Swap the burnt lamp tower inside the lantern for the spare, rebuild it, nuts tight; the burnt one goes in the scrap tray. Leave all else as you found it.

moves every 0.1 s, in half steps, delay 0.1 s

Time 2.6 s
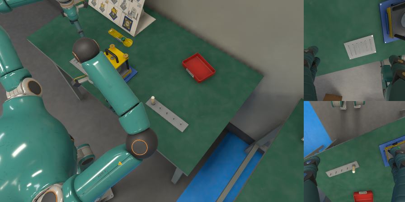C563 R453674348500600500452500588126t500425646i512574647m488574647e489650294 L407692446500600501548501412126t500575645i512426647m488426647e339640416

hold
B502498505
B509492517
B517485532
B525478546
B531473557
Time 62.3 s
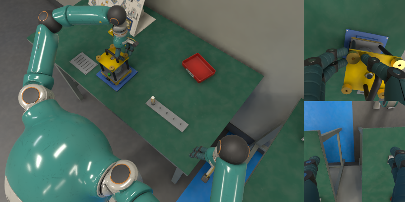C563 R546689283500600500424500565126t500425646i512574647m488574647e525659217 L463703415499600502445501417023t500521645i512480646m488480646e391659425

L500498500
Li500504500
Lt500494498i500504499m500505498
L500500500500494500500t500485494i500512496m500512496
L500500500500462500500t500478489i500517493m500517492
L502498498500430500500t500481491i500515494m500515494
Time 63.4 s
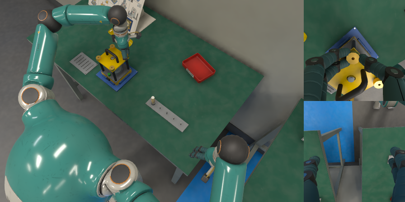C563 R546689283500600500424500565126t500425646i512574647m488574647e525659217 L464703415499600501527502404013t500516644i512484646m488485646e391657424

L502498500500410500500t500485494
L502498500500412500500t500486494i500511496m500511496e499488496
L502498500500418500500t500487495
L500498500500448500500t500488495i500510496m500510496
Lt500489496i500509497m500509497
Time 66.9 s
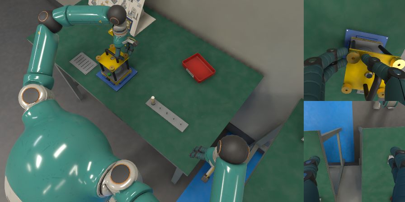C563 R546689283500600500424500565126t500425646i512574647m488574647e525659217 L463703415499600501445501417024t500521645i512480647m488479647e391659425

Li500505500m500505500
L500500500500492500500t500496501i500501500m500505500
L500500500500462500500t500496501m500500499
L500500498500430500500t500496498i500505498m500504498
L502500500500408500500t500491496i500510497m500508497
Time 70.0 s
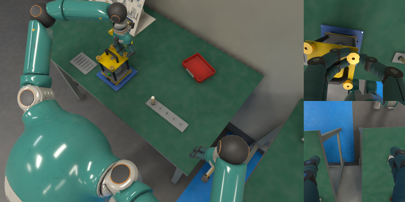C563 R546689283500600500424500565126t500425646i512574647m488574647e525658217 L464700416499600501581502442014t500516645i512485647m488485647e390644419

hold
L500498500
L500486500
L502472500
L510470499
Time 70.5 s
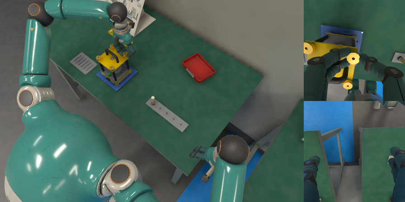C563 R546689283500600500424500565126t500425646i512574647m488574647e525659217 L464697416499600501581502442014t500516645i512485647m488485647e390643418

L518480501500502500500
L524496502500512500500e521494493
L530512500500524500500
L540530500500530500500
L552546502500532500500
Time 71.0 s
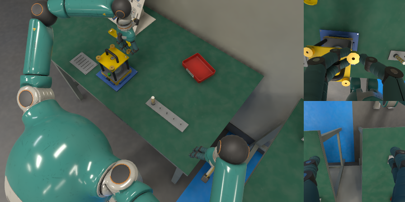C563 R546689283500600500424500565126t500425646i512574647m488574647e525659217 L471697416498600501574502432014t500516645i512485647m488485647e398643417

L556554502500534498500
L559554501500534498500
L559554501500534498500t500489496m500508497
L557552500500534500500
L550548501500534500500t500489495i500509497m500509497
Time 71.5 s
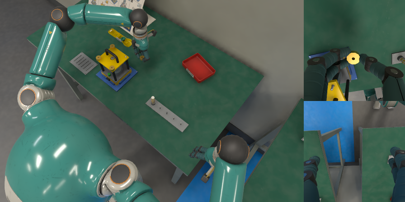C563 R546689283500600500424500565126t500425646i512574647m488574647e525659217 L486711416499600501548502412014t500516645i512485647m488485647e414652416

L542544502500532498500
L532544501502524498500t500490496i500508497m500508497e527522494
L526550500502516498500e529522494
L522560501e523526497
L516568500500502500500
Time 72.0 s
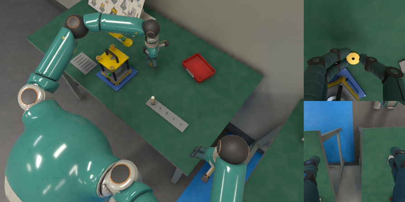C563 R546689283500600500424500565126t500425646i512574647m488574647e525659217 L497726416499600502527502404014t500516645i512485647m488485646e423660415

L510556499
L504538501
L500518500
hold
hold
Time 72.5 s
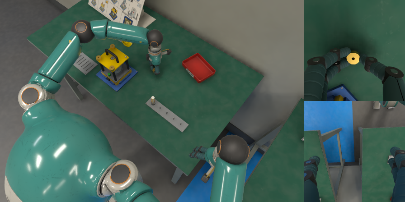C563 R546689283500600500424500565126t500425646i512574647m488574647e525659217 L498736416499600502526502404014t500516645i512485647m488485646e425664415

hold
L500502500
L500506500
L500510500
L500510500
L500510500
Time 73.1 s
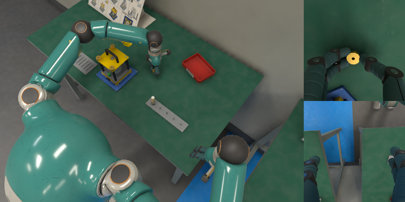C563 R546689283500600500424500565126t500425646i512574647m488574647e525658217 L498737417499600502527502404014t500516645i512485646m488485646e425665415

L500500500t500488495i500510497m500509497
hold
hold
hold
hold
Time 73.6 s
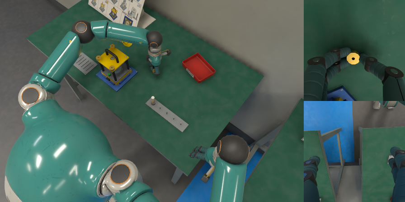C563 R546689283500600500424500565126t500425646i512574647m488574647e525659217 L498737416499600502526502404014t500516645i512485647m488485646e425665415

hold
Lt500493497i500506498m500505498
L500500500t500499500i500501500m500501500
Lt500501500i500499500m500499500
L500496500t500502500i500497500m500497500
L500484500t500503500i500496500m500496500
L500466500i500496500
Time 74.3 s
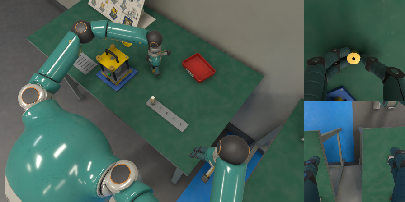C563 R546689283500600500424500565126t500425646i512574647m488574647e525659217 L498736416499600502526502404018t500519645i512483647m488483647e424664415

L498442500t500502500i500496500m500497500
L494422499
L486412500t500501500
L478414499m500499500
L466416499
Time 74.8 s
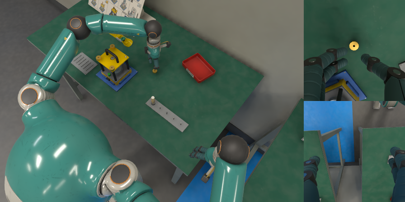C563 R546689283500600500424500565126t500425646i512574647m488574647e525659217 L496717416499600502527502404025t500521645i512479647m488480647e420655414

L456420500500502500500e455454501
L446430498498510500500
L440442497500520502500
L432452498500528502500
L424458497500534500500
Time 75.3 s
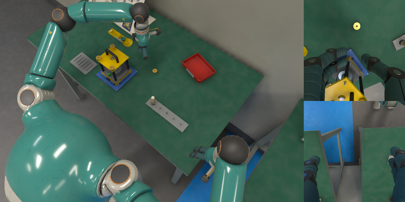C563 R546689283500600500424500565126t500425646i512574647m488574647e525659217 L482698416499600502517502401025t500521645i512479647m488479647e406646416

L411464497500536500500
L401470498500534502500
L397476497500532502500e406498508
L396478495500532502500e401498502
L400482495500530502500
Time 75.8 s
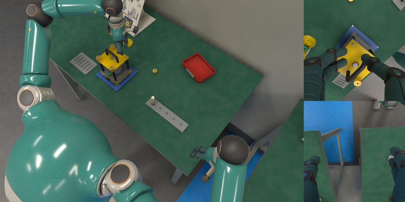C563 R546689283500600500424500565126t500425646i512574647m488574647e525659217 L456690415500600502485502401025t500522645i512479647m488479647e380645419

L405484498500530502500
L421494499500528502500
L440508497498524502500
L456530498498514502500
L466546499
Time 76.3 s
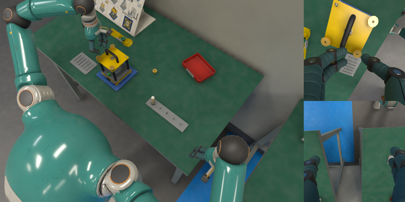C563 R546689283500600500424500565126t500425646i512574647m488574647e525659216 L435689414499600502461501408025t500522645i512479647m488479647e361650418

L480548501
L494540501
L500522500
hold
L500500500
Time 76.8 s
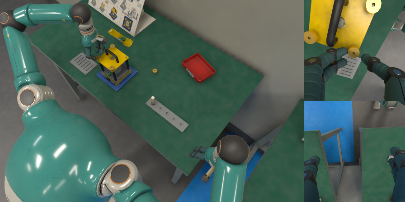C563 R546689283500600500424500565126t500425646i512574647m488574647e525659217 L431698414499600501460501408025t500522645i512479647m488479647e358653418

hold
L500502500
L500506498
L500508498
L500510498
L500512500
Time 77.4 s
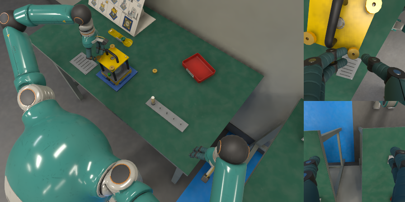C563 R546689283500600500424500565126t500425646i512574647m488574647e525659217 L431700413499600501460501408025t500522645i512479647m488479647e358653418

L500512500
L500510500
L500510500
L500510500
hold
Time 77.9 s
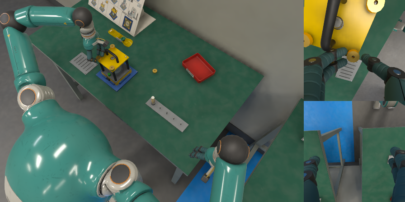C563 R546689283500600500424500565126t500425646i512574647m488574647e525659217 L431703413499600501460501408025t500522645i512479647m488479647e357654419

L500502500
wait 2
Lt500495500i500506500m500505500
L500500500500498500500
Lm500505500
L502500500500492500500t500495500i500505500m500505500
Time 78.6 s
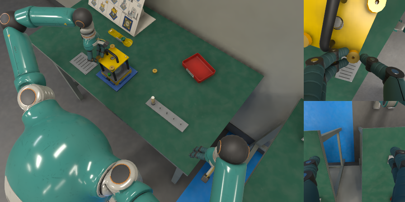C563 R546689283500600500424500565126t500425646i512574647m488574647e525659217 L431703413499600501461501408017t500518645i512483647m488483647e357654419

L502500500500460500500t500494498i500506498m500505498e501490496
L502500500500424500500t500487495i500511496m500510496
L502500500500402500500t500481491i500514494m500514494
L502500500500394500500t500482491i500514494
L502500500500392500500t500481491i500515494m500514495
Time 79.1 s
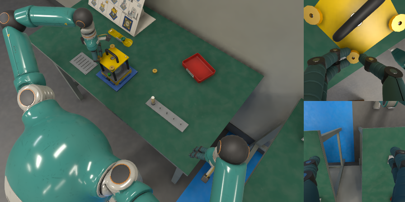C563 R546689283500600500424500565126t500425646i512574647m488574647e525659217 L431703413499600501529502404013t500516645i512485647m488485646e358653418

L502500502500390500500e501490496
L502498502500390500500
L502498502500390500500
L502500502500390500500
L500500502500398500500e499494496
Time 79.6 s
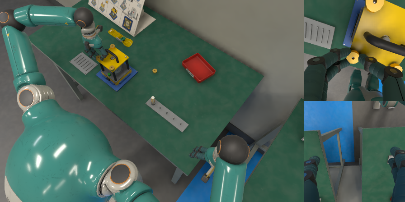C563 R546689283500600500424500565126t500425646i512574647m488574647e525658217 L432703414499600501599501486013t500515645i512485646m488485646e358652418

L500500500500436500500
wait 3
Lt500486494i500511496m500511496
Lt500495498i500504499m500504499
Lt500501500i500499500m500499500
L500500500500508500500t500502500i500498500m500498500
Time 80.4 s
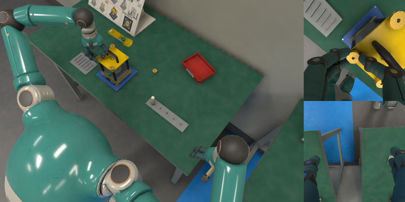C563 R546689283500600500424500565126t500425646i512574647m488574647e525659217 L432703414499600501600501504015t500517645i512484647m488485647e358651417

L500500500500540500500t500503500i500497500m500497500
L500500498500576500500t500503500i500497500m500497500
L500500498500598500500m500497500
L498500500500606500500t500501500e500500500
L498500500500608500500
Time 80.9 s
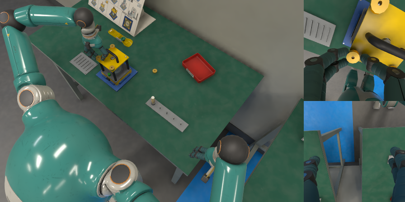C563 R546689283500600500424500565126t500425646i512574647m488574647e525659217 L432703413498600501585502447022t500520645i512481647m488481647e358652418

L498500498500610500500i500499500
L498502500500610500500t500501500
L498500500500610500500e498502500
L498500500500610500500
L498500500500602500500
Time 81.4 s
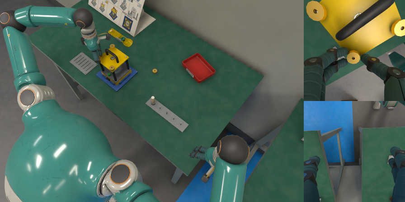C563 R546689283500600500424500565126t500425646i512574647m488574647e525659217 L431703413499600502488502401024t500521645i512480647m488480647e358653418

L498500502500564500500
L500500500500524500500
hold
hold
L500500500500498500500t500496500i500504499m500504500
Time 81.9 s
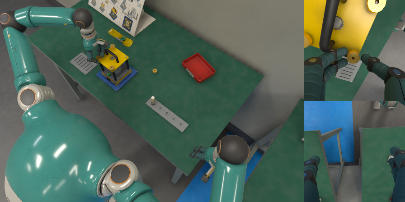C563 R546689283500600500424500565126t500425646i512574647m488574647e525659217 L431703413499600502460501408024t500521645i512480647m488480647e357654418

Lt500497499m500503499
L500498500t500487495i500512496m500510496
L500498500500492500500t500478490i500518493m500517493
L500498500500460500500t500483493i500514495m500513495
L502498500500424500500i500514495m500513496e501490496
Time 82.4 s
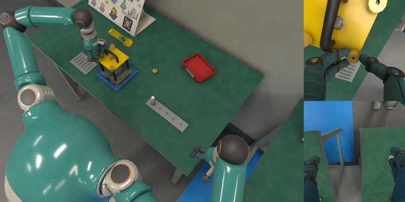C563 R546689283500600500424500565126t500425646i512574647m488574647e525659217 L431703413499600502473501404015t500516644i512484646m488484645e357654418

L502498500500402500500
L502498500500392500500i500513495m500512496
L502500500500390500500t500484493i500514495m500513495
L502498500500390500500t500483492e500492498
L502498500500390500500t500482492i500515494m500514495
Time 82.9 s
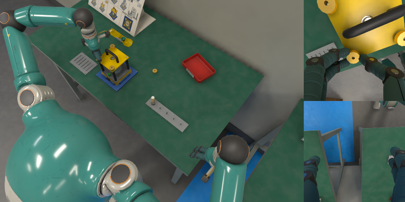C563 R546689283500600500424500565126t500425646i512574647m488574647e525659217 L431703413499600501557502418015t500517644i512484646m488484646e358652418

L502500502500390500500
L502500502500390500500t500483492i500514494m500513495e501492496
L500498502500398500500
L500498502500436500500t500484493i500513495m500512495
L500500500500476500500
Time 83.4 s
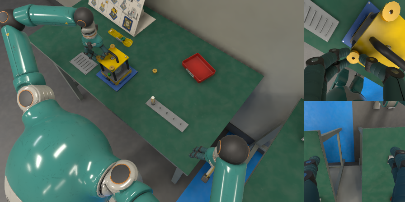C563 R546690283500600500424500565126t500425646i512574647m488574647e525659217 L432703414499600501600501500015t500517644i512484646m488485646e358651417

hold
hold
Lt500488495i500510496m500509497
L500498500500508500500t500496499i500503499m500503499
L500498500500538500500t500501500i500499500m500499500
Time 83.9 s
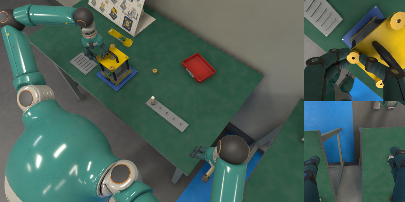C563 R546689283500600500424500565126t500425646i512574647m488574647e525659217 L432703414498600501600501504015t500517644i512484646m488485646e358651417

L500500498500572500500t500502500i500498500m500498500
L500500498500594500500
L500500500500606500500e500500500
L498500500500610500500
L498500498500610498500
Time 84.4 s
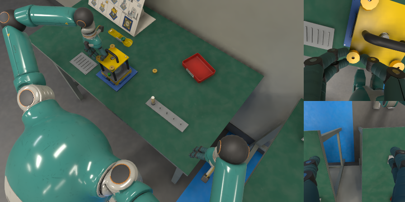C563 R546689283500600500424500565126t500425646i512574647m488574647e525658217 L432703413498600501574502433020t500519645i512482646m488482646e358652418

L498502498500610500500
L498500500500612500500e500502500
L498500500500610500500
L498500500500602500500
L498500500500562500500
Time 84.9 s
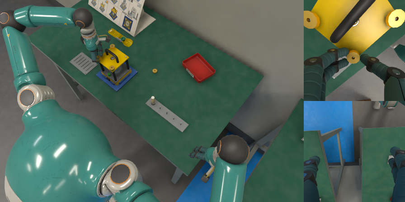C563 R546689283500600500424500565126t500425646i512574647m488574647e525659217 L431703413499600502481502402020t500519645i512481646m488482646e357654418

L500500500500522500500
L500500500500504500500
hold
hold
Lt500498501i500503501m500502501
L500500502500498500500t500495499i500504499m500504499
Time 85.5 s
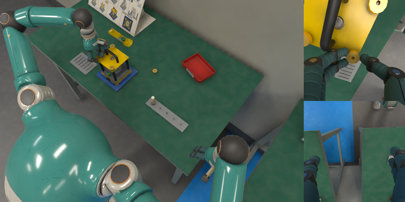C563 R546689283500600500424500565126t500425646i512574647m488574647e525659217 L431703413499600502462501407019t500519645i512482646m488482646e357654418

Lt500485494i500512496m500512496
L500500500500492500500t500482492i500514494m500514494
L500498500500462500500t500488495i500509497m500508497
L502498500500428500500t500487495i500510497m500510497e503490496
L502498500500406500500
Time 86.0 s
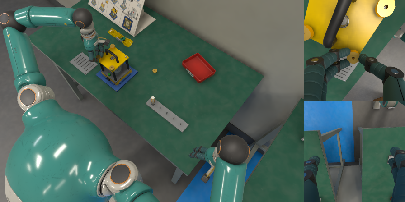C563 R546689283500600500424500565126t500425646i512574647m488574647e525659217 L431703413499600502499502400014t500516644i512485646m488485646e357653418

L502498500500396500500t500486494i500511496
L502500500500390500500t500485494m500511496
L502498500500390500500t500486494m500510496e502494498
L502498500500390500500t500488495i500509497m500509497
L502500502500390500500t500489496
